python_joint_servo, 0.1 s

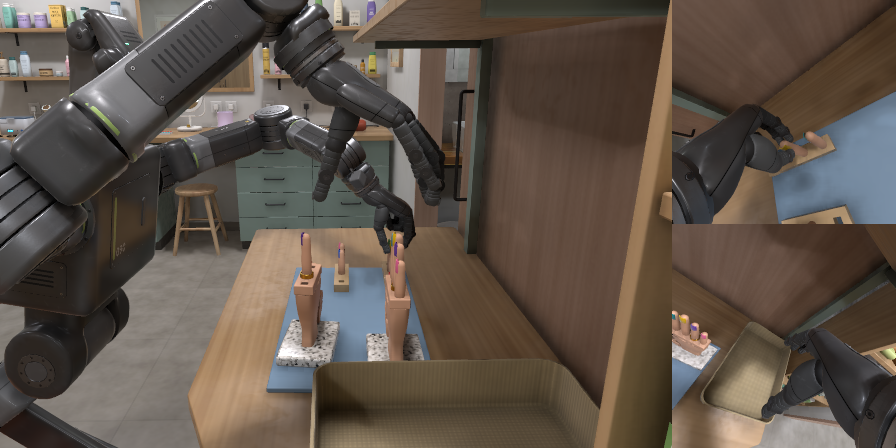R joints 126 57 -76 91 -96 95 -146, 531 -296 343, 1 -1 -100, 100 -1 1, 96, tips 15 -12 123, 21 106 124, 4 106 125, -13 107 122, -28 104 102. L joints 117 40 -107 101 66 -70 73, 590 197 100, 0 0 -100, -99 -11 0, 9, tips 15 -34 124, 24 -58 126, 7 -59 125, -10 -40 64, -21 -39 58. Torso joints 185. Camera 513 -839 475, -4 95 -30, 100 4 -1
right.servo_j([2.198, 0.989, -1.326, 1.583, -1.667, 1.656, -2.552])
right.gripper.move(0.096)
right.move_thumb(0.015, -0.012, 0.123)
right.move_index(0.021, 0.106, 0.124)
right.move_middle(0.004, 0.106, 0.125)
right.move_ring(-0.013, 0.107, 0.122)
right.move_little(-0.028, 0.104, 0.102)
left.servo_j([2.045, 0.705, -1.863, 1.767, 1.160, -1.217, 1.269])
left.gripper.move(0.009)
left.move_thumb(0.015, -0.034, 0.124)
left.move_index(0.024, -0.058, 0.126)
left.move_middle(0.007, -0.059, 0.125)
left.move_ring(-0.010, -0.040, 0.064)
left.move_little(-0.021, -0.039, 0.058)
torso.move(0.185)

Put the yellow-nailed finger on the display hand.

left.servo_j([2.063, 0.704, -1.848, 1.762, 1.184, -1.235, 1.252])
left.gripper.move(0.000)
left.move_thumb(0.016, -0.043, 0.122)
left.move_index(0.022, -0.052, 0.124)
left.move_middle(0.006, -0.054, 0.123)
left.move_ring(-0.010, -0.040, 0.061)
left.move_little(-0.020, -0.040, 0.055)
